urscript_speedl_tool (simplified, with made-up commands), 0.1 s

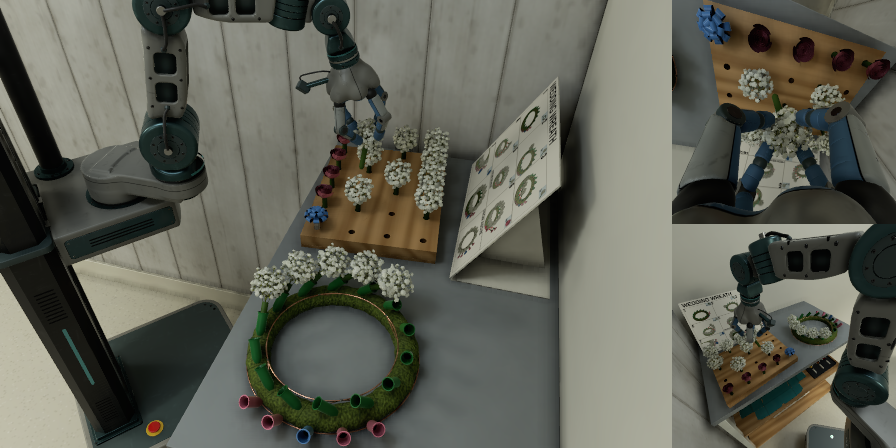R 52 590 1002, 27 96 1, 67 -20 71, 45, tips 0 -29 156, 33 0 157, 0 35 158, -31 0 156. Base. Camera 796, -1 65 76, 100 2 0

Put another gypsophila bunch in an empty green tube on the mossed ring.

speedl(in_tool([-0.010, -0.220, -0.088, 0.25, 0.11, -0.56]), a=5)
rq_move(207)
set_thumb([0.000, 0.000, 0.000])
set_index([0.000, 0.000, 0.000])
set_middle([0.000, 0.000, 0.000])
set_ring([0.000, 0.000, 0.000])
set_base([0.000, 0.000, 0.00])
